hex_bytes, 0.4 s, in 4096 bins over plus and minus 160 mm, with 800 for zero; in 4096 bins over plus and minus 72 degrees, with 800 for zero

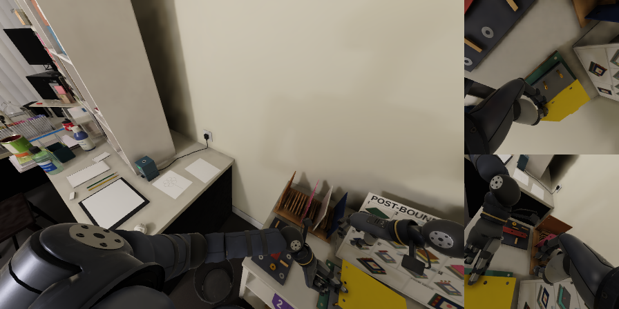R 385 540 217, -1 100 0, -57 0 82, 17, tips 15 31 124, 24 62 126, 6 63 125, -10 40 66, -22 39 59. L 345 639 104, 78 6 -62, 4 -100 -5, 0, tips 15 -40 124, 23 -52 125, 7 -51 125, -10 -43 56, -22 -41 51. Base. Camera 740, 0 64 77, 100 0 0

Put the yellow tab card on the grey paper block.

8008008008028007FBD488008008008008008008008008008008008008008008007FC6C38137F47FC7E8FFF800800800800800800800800800800800800800800800800800800
